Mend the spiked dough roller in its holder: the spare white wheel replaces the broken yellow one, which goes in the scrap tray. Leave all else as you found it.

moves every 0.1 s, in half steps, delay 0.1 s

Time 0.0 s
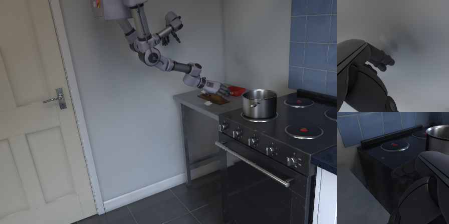C519 R564624662542574552585487449096t515488623i526605624m505606625r484606622l460602603e468549605 L503552780534588532573497432096t515512623i526395624m505394625r484394622l460398603e445543704

hold
R505490491501502498500 L501496492498508506500
R512474479501504492500 L505490480496518511500
R522454461501506485500 L506486470492526516500
R528440450502508484500 L507484468492528518500
R527424448505512480500 L507484468493530519500
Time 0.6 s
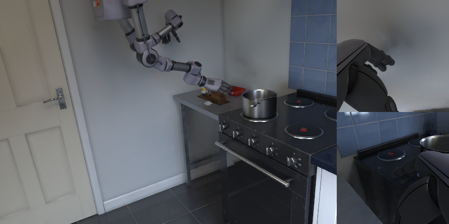C519 R568615655551570550581480445096t515488623i526605624m505606625r484606622l460602603e464550600 L503549775529593523561501421096t515512623i526395624m505394625r484394622l460398603e447543701

R517410453507512479500 L509484469493530519500
R504402457510512478500 L507484467492528518500
R497402459510512478500 L507484468492528518500
R487402457511512481500 L509484469492528518500
R480402453511510481500 L509484467493530519500
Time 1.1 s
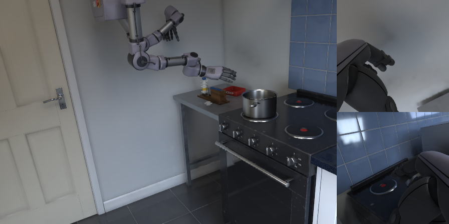C519 R570589643567556549571471435096t515488623i526605624m505606625r484606622l460602603e452551594 L505545766517598510537503407096t515512623i526395624m505394625r484394622l460398603e451542697

R470410451510508482500 L509486467493530519500
R460416450510508484500 L507486467492530518500
R451434453508506490500 L506486470492526516500
R446452456506504494500 L508486471492524516500
R440480460505500498500 L505492479496518511500
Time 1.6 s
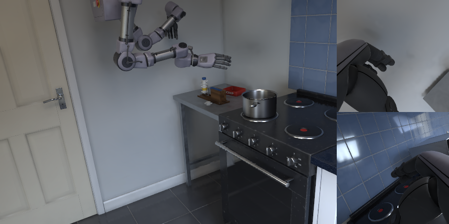C519 R560570631575545548563469429096t515488623i526605624m505606625r484606622l460602603e436548585 L507541757502600501513501401096t515512623i526395624m505394625r484394622l460398603e456540692

R433504466503498503500 L503496492498508506500
R426530470500496511500
R423550477497494514500
R423564479496494518500
R424572482495494520500
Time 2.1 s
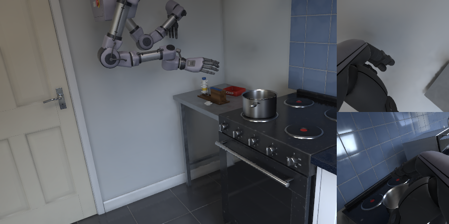C519 R540578623569551551569475432096t515488623i526605624m505606625r484606622l460602603e420540578 L507541756500600500509500400096t515512623i526395624m505394625r484394622l460398603e457540691

R426578482495494521500
R424578482495494521500
R424576482495494521500
R423576479495496521500
R423570477493496521500
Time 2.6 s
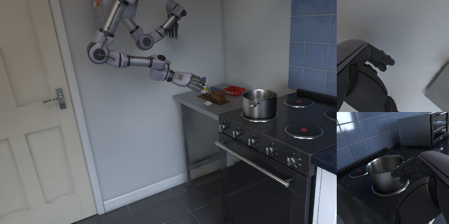C519 R520599618556566551575485436096t515488623i526605624m505606625r484606622l460602603e411534574 L507541756500600500509500400096t515512623i526395624m505394625r484394622l460398603e457540691

R422568475492498523500
R422566468490498522500
R421562464488500521500
R424554456485502520500
R436542454483504517500
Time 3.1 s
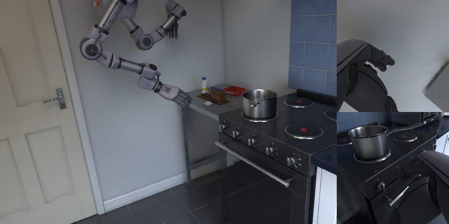C519 R499616609542580544578494437096t515488623i526605624m505606625r484606622l460602603e404528571 L507541756500600500509500400096t515512623i526395624m505394625r484394622l460398603e457540691

R455526446479504512500
R472514435475502506500
R488512430473494503500
R492522425473482503500
R488532426477474505500 L501500498
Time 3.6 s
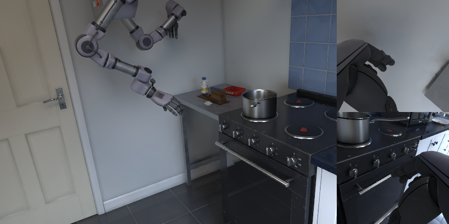C519 R491622592535590527581486443096t515488623i526605624m505606625r484606622l460602603e404525562 L507541756500600500509500400096t515512623i526395624m505394625r484394622l460398603e457540691

R480542429480470508500
R477540443485476507500
R479534457489482507500
R486520474494488506500
R494508487
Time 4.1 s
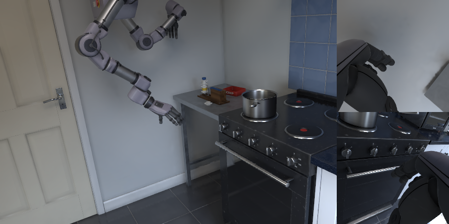C519 R486631578525594522591485462096t515488623i526605624m505606625r484606622l460602603e410524549 L507541756500600500509500400096t515512623i526395624m505394625r484394622l460398603e457540691

hold
hold
hold
hold
Lr501511501l501502501
Lr504542494l505524507
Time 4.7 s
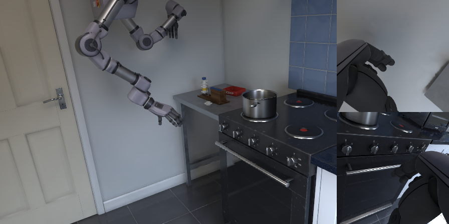C519 R486631578524595522591485462096t515488623i526605624m505606625r484606622l460602603e410524549 L507541756500600500509500400096t515512623i526395624m505394625r484394622l460398603e457540691

Lr505562467l511553495
Lr503549448l512559467
Lr501520459l507536454
Lr500503481l501509467
Lr500501493l499498486
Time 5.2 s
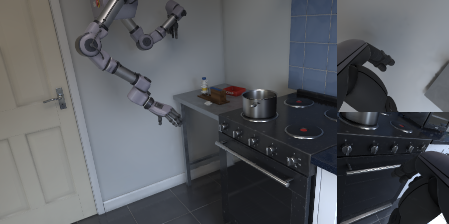C519 R486631578524595522591485462096t515488623i526605624m505606625r484606622l460602603e410524549 L507541756500600500509500400096t515512623i526395624m505394625r489460572l473464569e457540691

Lr500500495l500499494
B500500495
B499502484
B499504468
B498505453
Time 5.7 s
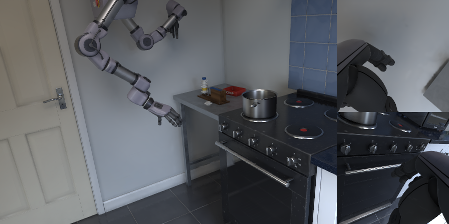C519 R484631577525595521590485459096t515488623i526605624m505606625r484606622l460602603e406524550 L510541754500600500506500400096t515512623i526395624m505394625r489460567l473463560e459540690

B498506439
B498507431
B498507427
B498507429
B498507433
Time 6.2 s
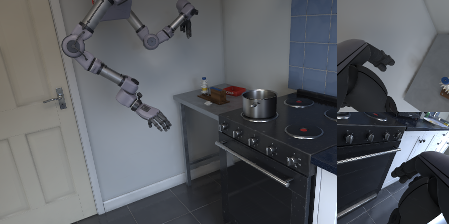C519 R468631568529595515578485440096t515488623i526605624m505606625r484606622l460602603e385524561 L534541735500600500483500401096t515512623i526395624m505394625r489460567l473463560e471540684

B498506442
B498505455
B499503470
B500501487
hold
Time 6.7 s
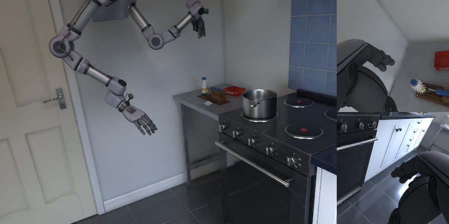C519 R455631564531595510567485427096t515488623i526605624m505606625r484606622l460602603e374524570 L549541717500600500467500406096t515512623i526395624m505394625r489460567l473463560e477540679

hold
hold
hold
hold
R500502500 L500502500
R500510500e500510500 L500508500e500510500
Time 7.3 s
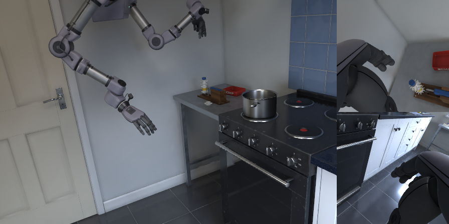C519 R456631564531595510567485427096t515488623i526605624m505606625r484606622l460602603e374524570 L549541717500600500467500406096t515512623i526395624m505394625r489460567l473463560e476540679

R500520500e500520500 L500520500e500520500
R500530500e498532500 L500532500e500532500
R500540500e500540500 L500540500e500540500
R500550500e502548504 L500550500e496546500
R500554500e504550504 L500554500e496548500
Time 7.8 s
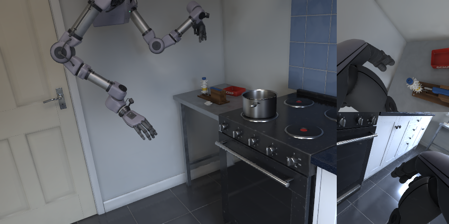C519 R456640564531595509567485428096t515488623i526605624m505606625r484606622l460602603e375533570 L549550717500600500467500406096t515512623i526395624m505394625r489460567l473463560e476548679

R500550500e502546504 L500550500e496546500
R500546500e502546502 L500546500e498544500
R500544500e500542502 L500544500e500542500
R500540500e498540500 L500540500e500542500
R500540500e498540500 L500540500e500542500
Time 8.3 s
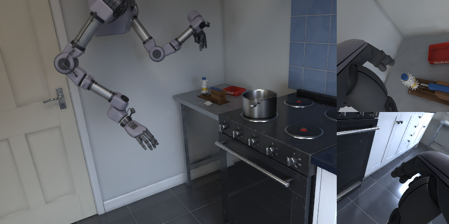C519 R456652564531595510567485427096t515488623i526605624m505606625r484606622l460602603e375545570 L549562717500600500467500406096t515512623i526395624m505394625r489460567l473463560e475560679

R500540500e498540498 L500540500e502542500
R500542500e500542500 L500542500e500544500
R500542500e500542500 L500542500e500542500
R500542500e500542500 L500540500e500542500
R500540500e498542500 L500540500e502542500
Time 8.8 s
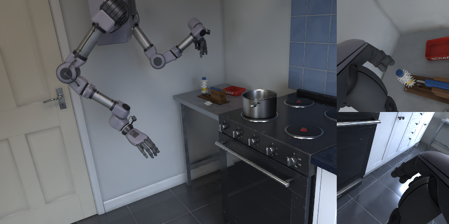C519 R456663564531595510567485427096t515488623i526605624m505606625r484606622l460602603e375556570 L549573717500600500467500406096t515512623i526395624m505394625r489460567l473463560e475571679

R500544500e500544500 L500544500e500544500
R498544500e500544500 L500544500e500544500
R500540500e498542500 L500542500e500542500
R500540500e498542500 L500540500e502542500
R500544500e500544500 L500544500e500544500
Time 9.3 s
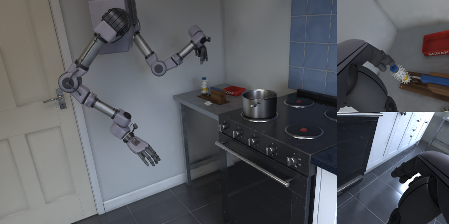C519 R456674564531595509567485427096t515488623i526605624m505606625r484606622l460602603e375567570 L549584717500600500467500406096t515512623i526395624m505394625r489460567l473463560e476582679

R500542500e498542500 L500540500e502542500
R500532500e496536496 L500532500e506540499
R500520500e493526495 L500522500e506530499
R500510500
hold
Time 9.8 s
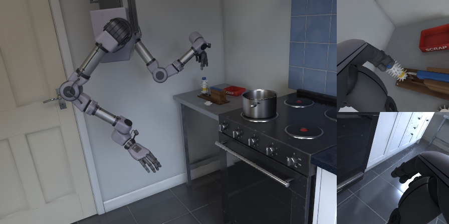C519 R456681564531595510567485427096t515488623i526605624m505606625r484606622l460602603e374575569 L549592717500600500467500406096t515512623i526395624m505394625r489460567l473463560e477591679

hold
hold
hold
L501508516t500499500i500501500m500501500
L503514534t500496501i500504501m500505500
L505522558t500492501i499507501m500508500
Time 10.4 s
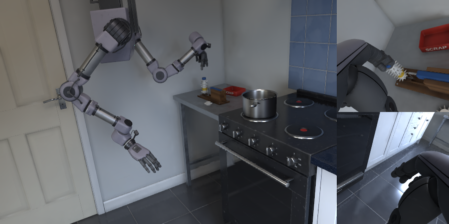C519 R456681564531595510567485427096t515488623i526605624m505606625r484606622l460602603e374575570 L549592719500600500467500406096t515511623i526396625m505394625r489460567l473463560e476591683

L507528572t500490501i499509501m500510500
L508534586t500490500i499510500m500510500
L509536594t500490500i499510500m500511500
L509538596t500490500i499510500m500511500
L509540598i499510500m500511500
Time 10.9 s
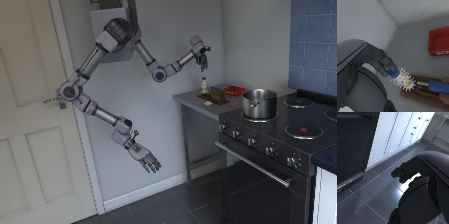C519 R456682564531595510567485427096t515488623i526605624m505606625r484606622l460602603e374575569 L551601740499600500467500406070t515496624i524411626m505411625r489460567l473463560e473592706

L509538596t500494500i500503500m500505500
L509536592t500496500i500503500m500503500
L507530578t500501500i500500499
L506524562t500488499i499507499m500507499r500500498l500500499
L504516540t500499500i500501500m500501500r500500499l500500499
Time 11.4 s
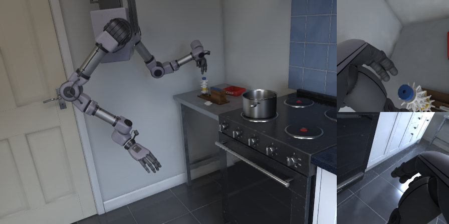C519 R456682565531595510567485427096t515488623i526605624m505606625r484606622l460602603e374575569 L553610763499600500467500406056t515489624i524419625m505419625r489460566l473463560e469588723

L502510526t500493499i500504500m500503499
L501506512t500503500i500498500m500497500r500500501l500500501
hold
hold
hold
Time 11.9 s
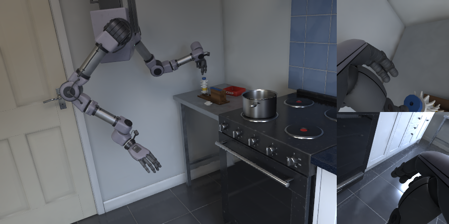C519 R456682564531595510567485427096t515488623i526605624m505606625r484606622l460602603e374575570 L553612768500600500467500406051t515486624i523420625m505420625r489460566l473463560e469587725

L500502498500532500500
L500504496500562500500
L498504496500578500500
L500504496500578500500
L500504496500580498500
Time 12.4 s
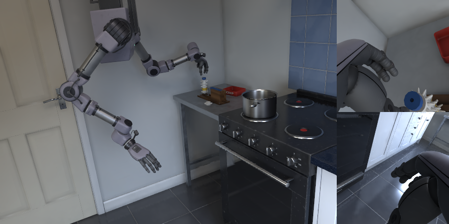C519 R456682564531595510567485427096t515488623i526605624m505606625r484606622l460602603e374575569 L553612767499600500431500427052t515486624i524420625m505420625r489460566l473463560e458586735

L500504496498580498500
L500504496498580500500
L500502496498580500500
L500504496498578498500
L500502496498578498500
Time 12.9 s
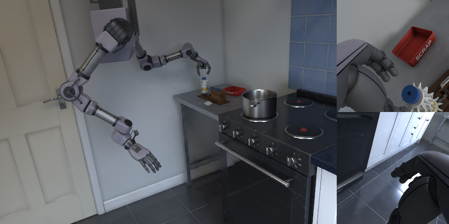C519 R456682564531595510567485427096t515488623i526605624m505606625r484606622l460602603e374575569 L553614766499600501401499490052t515486624i524420625m505420625r489460566l473463560e450577751

L500502496498580498500
L500502498500580500500
L500504498500580500500
L502504496498578500500
L500504496498578500500
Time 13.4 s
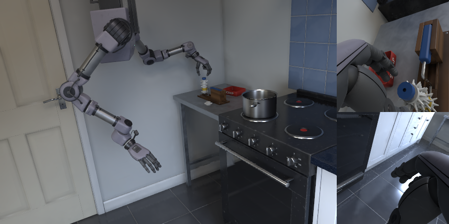C519 R456682564531595510567485427096t515488623i526605624m505606625r484606622l460602603e374575570 L553615765500600500418500557052t515486624i524420625m505420625r489460566l473463560e461570753

L500504498500580500500
L500506498500576500500
L500510496500570500500
L500518498502564502500
L500522498502554502500
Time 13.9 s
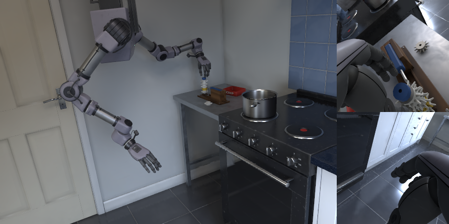C519 R456682564531595510567485427096t515488623i526605624m505606625r484606622l460602603e374575570 L553617765501600499471501596052t515486624i524420625m505420625r489460566l473463560e485561744

L500514496502534502500
L498506498
L496504502502502502500
hold
hold
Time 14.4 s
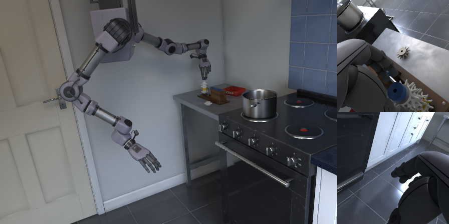C519 R456682564531595510567485427096t515488623i526605624m505606625r484606622l460602603e374575570 L553619764500600500491500600052t515486624i524420625m505420625r489460566l473463560e493555740

hold
L500500500
L500502498t500496500i500504500m500503500
L502504496t500495500i500505500m500504500
L501506494t500495500m500504500
L501506494t500496500i500504500m500504500
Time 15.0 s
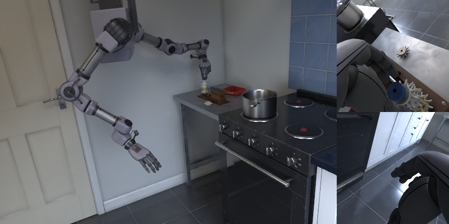C519 R456682564531595510567485427096t515488623i526605624m505606625r484606622l460602603e374575570 L553620764500600500491500600045t515483624i523424625m505423625r489460566l473463560e493556740

Lt500497500i500504500m500504500
L500502498t500497500i500504500m500504500
Lt500497500i500504500m500504500
Lt500497500i500504500m500504500
Lt500497500i500504500m500504500
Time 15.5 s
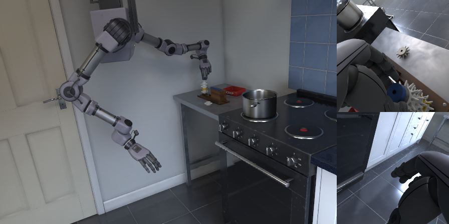C519 R456682564531595510567485427096t515488623i526605624m505606625r484606622l460602603e374575570 L553621763500600500491500600034t515478624i523430625m505429625r489460566l473463560e493557740

Lt500496500i500504500m500504500
Li500504500m500504500
Lt500501500i500504500m500504500
Li500504500m500504500
Li500504500m500504500
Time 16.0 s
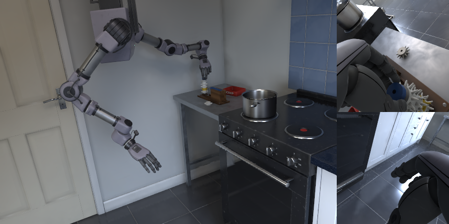C519 R456682564531595510567485427096t515488623i526605624m505606625r484606622l460602603e374575570 L553621763500600500491500600026t515476624i522435625m505435625r489460566l473463560e493557740

Li500499500m500504500
Lt500494499i500502499m500501499l500500499
Lt501482496i499508498m500506497r500500497l500500498
Lt502478494i499510497m500509496l500500497
Li499510497r500500497
Lt502480494i499512496m500510496r500500497l500500498
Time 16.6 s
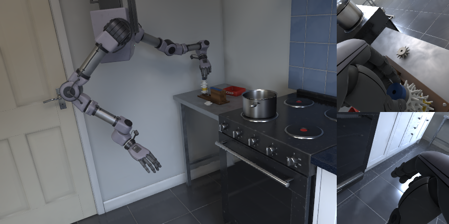C519 R456682564531595510567485427096t515488623i526605624m505606625r484606622l460602603e374575570 L553621763500600500491500600022t515474624i522437625m505438625r489460564l473462557e493557740

L502500502500486500500t502479494m500510496r500500497l500500498
L502500502500462500500r500500497l500500498
L500502502500442500500t503475492i499513495m500512495r500499497l500500498
L500502502500422500500t505472491i499515495m500513494l500499498
L502500502500404498500t508472490m500514494r500499498l500499498
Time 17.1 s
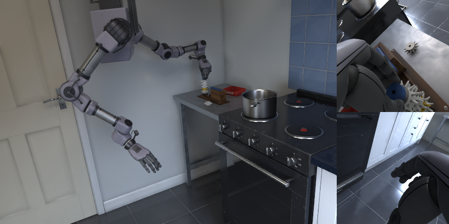C519 R456682564531595510567485427096t515488623i526605624m505606625r484606622l460602603e374575570 L553621763499600500462499592021t510474624i522438625m505438625r488459559l473462554e477567745

L500500500500404498500t511472491r500499498l500499498
L500500502500412498500t513472490l500499498
L502498502500442498500
L502500500i499515494m500512495r500499499l500499499
Lt504472490i499516494m500510495l500499499
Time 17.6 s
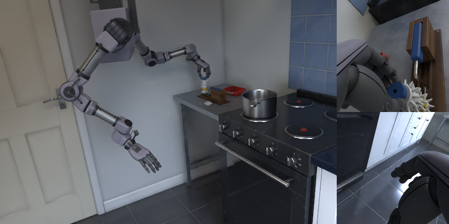C519 R456682564531595510567485427096t515488623i526605624m505606625r484606622l460602603e374575570 L553621763499600500413499549020t517474624i522437625m505440624r488458557l472461551e458574751

hold
hold
L500500500500466500500
L500500500500432500500t502472490
L500502500500408500500
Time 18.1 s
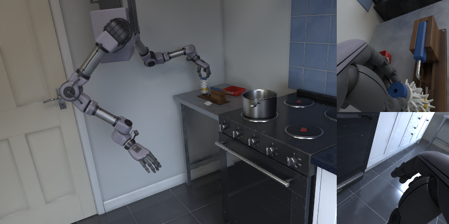C519 R456682565531595510567485427096t515488623i526605624m505606625r484606622l460602603e374575570 L554621764499600500406499534020t517474624i522437625m505440624r488457556l472460551e453576750

L500500502500400498500
L500500502502394498500
L500500502502392500500
L500500502502390500500
L500500502502390500500
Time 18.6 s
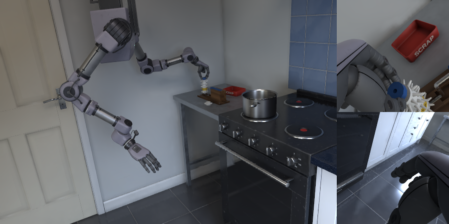C519 R456682564531595509567485427096t515488623i526605624m505606625r484606622l460602603e374575570 L554621764500600499415500447020t516473624i522437625m505440624r488457556l472460551e455588733

L498500502502392502500
L498500502502392502500
L498500500502392502500
L496500500502392502500
L496500500500392502500
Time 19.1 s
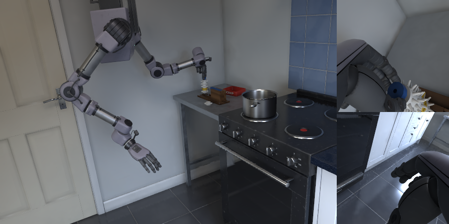C519 R456682564531595509567485427096t515488623i526605624m505606625r484606622l460602603e374575570 L553621764501600499495500400020t516473624i522437625m505440624r488457556l472460551e476587716

L498500500500394502500
L498500500500392502500
L496500498500396502500
L496500498500410502500
L496500500500426502500
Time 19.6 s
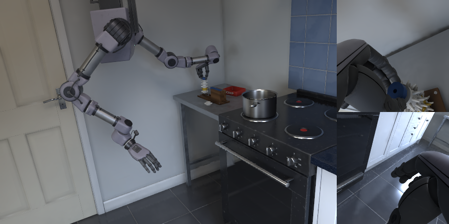C519 R456682564531595510567485427096t515488623i526605624m505606625r484606622l460602603e374575570 L553621764501600500578499437020t515473624i522437625m505440624r488457556l472460551e500567714

L496500500500446502500
L498500500500470502500
hold
L498500500500500500500t503472490i499517494m500510496
hold
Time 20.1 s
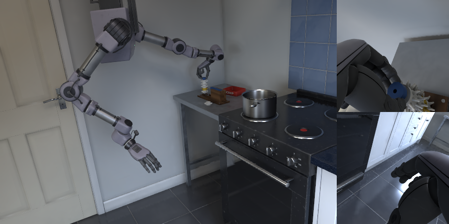C519 R456682564531595510567485427096t515488623i526605624m505606625r484606622l460602603e374575570 L553621764500600500594500465020t515473624i522437625m505440624r488457556l472460551e508554715

hold
hold
L498500502t503476492i499515495m500509496
Lt501490497i500506498m500504498
L498500502500502500500t500501500i500499500m500499500
L500500502500506500500
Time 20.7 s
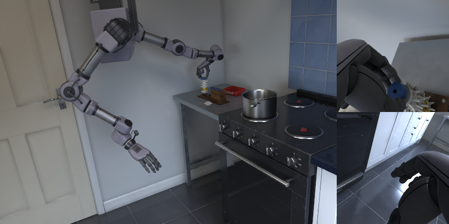C519 R456682564531595510567485427096t515488623i526605624m505606625r484606622l460602603e374575570 L552621764500600500593500464022t515475624i522437625m505439625r488457556l472460551e507556715

L500500502500528500500i500499500m500499500
L500500502500552500500t500499500i500499500m500499500
L498502500500574500500t500501500i500498500m500498500
L502502500500594500500t500504500i501494500m500492500r500501502l500501502
L502502500500608500500t500505500i501492500m500490500r500501505l500501504
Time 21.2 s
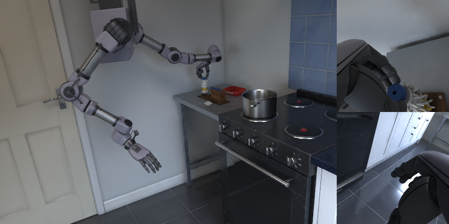C519 R456682564531595510567485427096t515488623i526605624m505606625r484606622l460602603e374575570 L553620765500600500571500430027t515477624i522434625m505436625r488457556l472460551e493575714

L502502500500612500500t500503500m500493500r500503506l500501504
L502500500500612500500t500501500r500502506l500501505
L504500500500610500500t500498500r500501505l500501504
L504500500500614498500l500501504
L502500500500612498500
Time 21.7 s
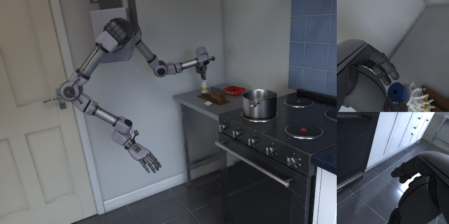C519 R456682564531595510567485427096t515488623i526605624m505606625r484606622l460602603e374575569 L553621764499600500479500402038t515480624i523427625m505427625r489460565l473462558e468590720

L502500500500614498500r500500501
L504500498498612498500
L502498498498614498500
L502498498498614500500
L502500498498612500500
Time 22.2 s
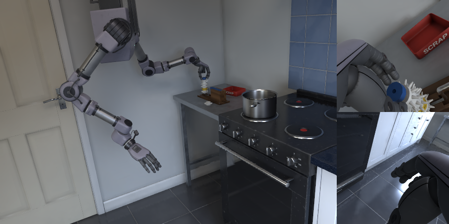C519 R456682564531595510567485427096t515488623i526605624m505606625r484606622l460602603e374575569 L553621764499600501406500467037t515479624i523427625m505427625r489460566l473462559e451584742

L502500500496612498500
L500498500496612498500
L500496502496612500500
L502496500496610500500
L502498498496614500500
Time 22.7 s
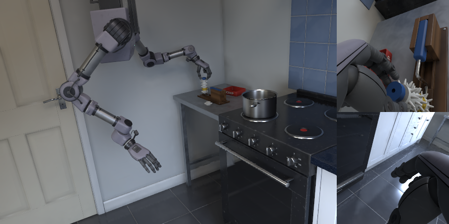C519 R456682564531595510567485427096t515488623i526605624m505606625r484606622l460602603e374575570 L553621764500600502422499562037t515479624i523427625m505427625r489460566l473462559e465572749

L500498496498602500500
L499496494498582502500
L498498496498564502500
L498498498498550502500
L500496496498528504500
